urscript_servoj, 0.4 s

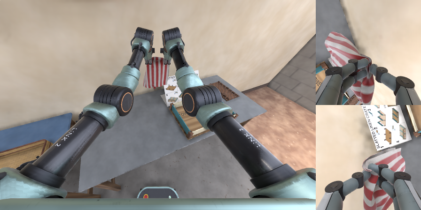R joints 77 -18 37 -16 -72 -164, 828 -59 535, 70 0 -72, -72 1 -70, 0, tips 0 -4 142, 12 7 145, -12 8 144. L joints 77 -18 36 -15 -71 -165, 829 60 535, 70 0 -72, 72 1 70, 1, tips 0 10 144, 12 -8 144, -12 -9 144. Torso joints 872. Base. Head 0 48. Camera 132 2 852, 67 0 -74, 0 -100 0
servoj([1.3435, -0.3061, 0.6408, -0.2745, -1.2481, -2.8706]) # right
rq_move(255) # right
set_thumb([0.000, -0.004, 0.142]) # right
set_index([0.012, 0.007, 0.145]) # right
set_middle([-0.012, 0.008, 0.144]) # right
servoj([1.3502, -0.3063, 0.6292, -0.2696, -1.2415, -2.8751]) # left
rq_move(252) # left
set_thumb([0.000, 0.010, 0.144]) # left
set_index([0.012, -0.008, 0.144]) # left
set_middle([-0.012, -0.009, 0.144]) # left
set_torso([0.872])
set_base([0.000, 0.000, 0.0000])
set_head([-0.0007, 0.8380])

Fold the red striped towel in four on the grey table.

servoj([1.3367, -0.3059, 0.6557, -0.2747, -1.2551, -2.8737]) # right
set_thumb([0.000, 0.016, 0.129]) # right
set_index([0.012, -0.011, 0.136]) # right
set_middle([-0.012, -0.010, 0.135]) # right
servoj([1.3463, -0.3087, 0.6381, -0.2726, -1.2455, -2.8761]) # left
rq_move(255) # left
set_thumb([0.000, -0.014, 0.129]) # left
set_index([0.012, 0.011, 0.135]) # left
set_middle([-0.012, 0.009, 0.136]) # left
set_base([0.008, 0.084, -0.0524])
